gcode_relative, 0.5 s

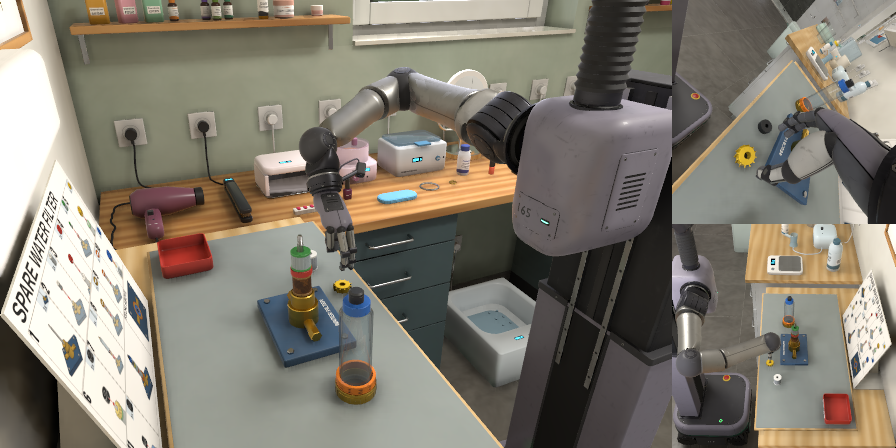R 366 -198 92, 1 0 -100, 9 100 0, 56, tips 13 5 105, 20 74 106, 5 74 105, -9 34 55. Base. Camera 652 501 533, -33 -83 -45, -93 37 -1

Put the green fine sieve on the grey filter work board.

G91 G1 X53.4 Y39.3 Z86.7 A0.0 B-0.2 C-15.1 S56.1
